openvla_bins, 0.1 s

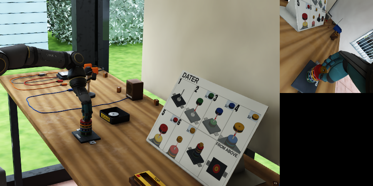R -204 88 1480, -3 94 33, 40 31 -86, 19, tips 11 22 105, 20 54 106, 5 54 105. Base. Camera 1459, 4 -94 -33

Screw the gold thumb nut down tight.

128 128 128 128 128 128 70 128 126 128 128 129 128 128 129 128 128 128 128
